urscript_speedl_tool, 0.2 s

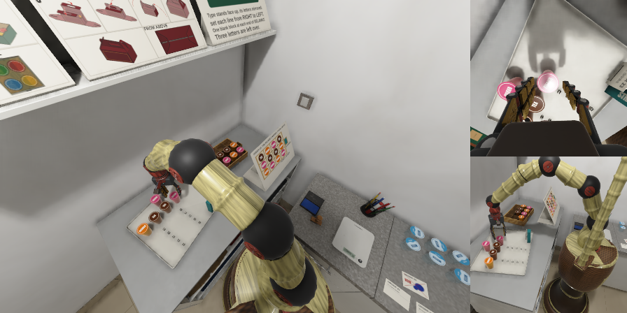R -357 823 436, 0 100 0, 100 0 2, 65. Base. Camera 1751, 0 75 66, 100 -1 0

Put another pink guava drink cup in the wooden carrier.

speedl(in_tool([-0.003, -0.003, 0.051, 0.04, 0.00, 0.00]), a=5)
rq_move(129)
set_base([0.000, 0.000, 0.00])
